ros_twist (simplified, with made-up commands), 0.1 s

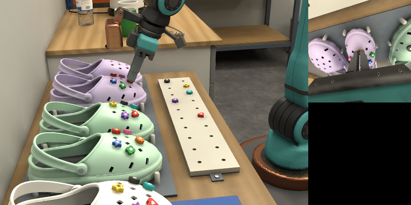R 533 315 89, 39 8 -92, -30 95 -4, 6. Camera 264 1238 446, 20 -89 -41, -98 -21 -3

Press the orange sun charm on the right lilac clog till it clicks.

twist: {linear: {x: 0.005, y: 0.002, z: -0.001}, angular: {x: 0.00, y: 0.00, z: 0.00}}
gripper: {position: 0.008}
